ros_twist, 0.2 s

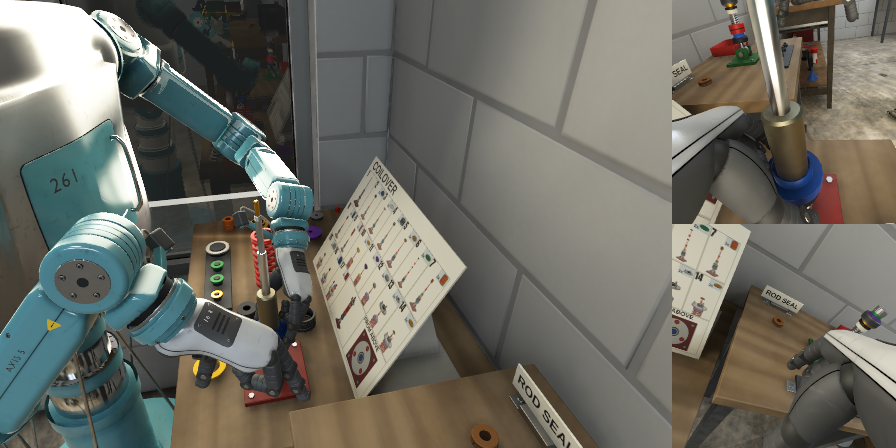R 439 -220 920, 0 14 -99, 100 -4 0, 72, tips 15 -12 123, 16 105 124, 6 44 74. L 402 -14 804, -37 -37 -85, -72 70 1, 45, tips 15 -6 125, 15 -88 125, 6 -44 73. Base. Camera 573 -535 1329, -10 85 -51, 99 12 0

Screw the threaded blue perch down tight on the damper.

right_twist: {linear: {x: 0.000, y: 0.000, z: 0.000}, angular: {x: 0.00, y: 0.00, z: 0.00}}
right_gripper: {position: 0.072}
right_thumb: {thumb_x: 0.000, thumb_y: 0.000, thumb_z: 0.000}
right_index: {index_x: 0.000, index_y: 0.000, index_z: 0.000}
right_middle: {middle_x: 0.000, middle_y: 0.000, middle_z: 0.000}
left_twist: {linear: {x: -0.012, y: -0.003, z: -0.001}, angular: {x: 0.00, y: 0.00, z: 1.49}}
left_gripper: {position: 0.045}
left_thumb: {thumb_x: 0.000, thumb_y: 0.000, thumb_z: 0.000}
left_index: {index_x: 0.000, index_y: 0.000, index_z: 0.000}
left_middle: {middle_x: 0.000, middle_y: 0.001, middle_z: 0.005}
cmd_vel: {linear: {x: 0.000, y: 0.000}, angular: {z: 0.00}}
